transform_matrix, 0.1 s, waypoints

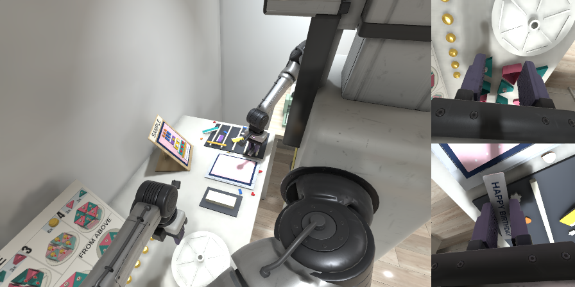R 261 -375 52, 0 -1 -100, 98 -21 0, 19. L 354 192 184, 0 0 -100, -100 -6 0, 44. Base. Camera 111 383 763, 32 -67 -67, -92 -40 -4
right matrix: 0.209 0.978 0.000 0.261 0.978 -0.209 -0.006 -0.375 -0.006 0.001 -1.000 0.052; gripper: 0.019
left matrix: 0.062 -0.998 0.000 0.354 -0.998 -0.062 0.000 0.192 0.000 0.000 -1.000 0.184; gripper: 0.044
base: 0.000 0.000 0.000

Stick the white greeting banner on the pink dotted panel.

right matrix: 0.071 0.998 0.000 0.252 0.997 -0.071 -0.006 -0.312 -0.006 0.001 -1.000 0.051; gripper: 0.000
left matrix: 0.066 -0.998 0.005 0.354 -0.998 -0.066 0.000 0.193 0.000 -0.005 -1.000 0.184
base: -0.001 0.000 0.000
